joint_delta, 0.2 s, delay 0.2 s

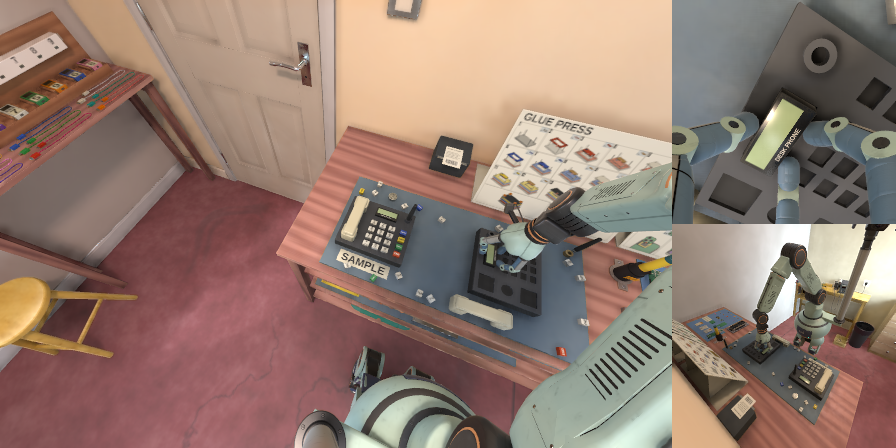R joints 13 32 109 11 31 67, 445 -88 856, 1 7 -100, 1 -100 -7, 36, tips 0 -31 146, 18 15 144, -18 15 143. Torso joints 276. Base. Camera 33 235 1508, 44 18 -88, 38 -92 0

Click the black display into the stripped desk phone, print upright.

R500496501500503500506t500500500i503501500m496502501 B500500500
